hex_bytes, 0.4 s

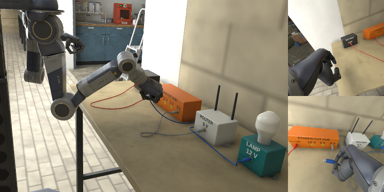R 58 393 1109, -2 91 42, 100 0 3, 0, tips 17 36 107, 19 54 109, 7 44 66, -10 41 59, -21 41 53. L -367 303 1585, 34 92 -20, -84 21 -50, 5, tips 18 -32 106, 18 -62 108, 6 -43 74, -10 -40 66, -21 -39 59. Base. Camera 499, 2 32 95, 100 -7 0

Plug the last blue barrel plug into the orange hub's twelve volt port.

91B76D8F8612799C58FEE8008008008008008008008008008017FC80D7FB7FF80C800800800800800800F25800800800800800800800800800800800800800800800800800800
